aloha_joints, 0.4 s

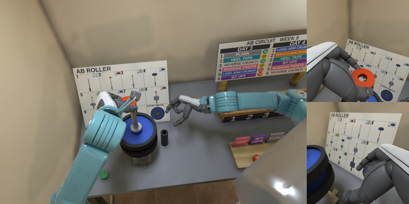R joints 60 45 -59 123 36 -58 100, 518 -65 989, 12 72 -69, 98 -18 -2, 36, tips 15 12 124, 15 82 125, 6 44 74. L joints 80 33 -36 119 54 -95 93, 531 102 1191, 21 -65 -73, -95 -31 0, 30, tips 16 -14 124, 15 -75 125, 6 -45 63. Torso joints 284. Base. Camera 140 232 1683, 54 -32 -78, -56 -83 -5
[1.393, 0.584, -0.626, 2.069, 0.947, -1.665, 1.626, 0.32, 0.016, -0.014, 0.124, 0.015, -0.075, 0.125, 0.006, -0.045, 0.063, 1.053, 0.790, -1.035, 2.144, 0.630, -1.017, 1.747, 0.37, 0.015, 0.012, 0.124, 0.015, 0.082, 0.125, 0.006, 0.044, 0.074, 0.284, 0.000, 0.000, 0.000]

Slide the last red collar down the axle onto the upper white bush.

[1.372, 0.562, -0.656, 2.068, 0.902, -1.644, 1.639, 0.15, 0.018, -0.033, 0.121, 0.018, -0.056, 0.121, 0.006, -0.045, 0.063, 0.922, 0.692, -1.149, 2.165, 0.252, -1.287, 1.956, 0.38, 0.015, 0.011, 0.124, 0.015, 0.083, 0.125, 0.006, 0.044, 0.074, 0.284, 0.000, 0.000, 0.000]
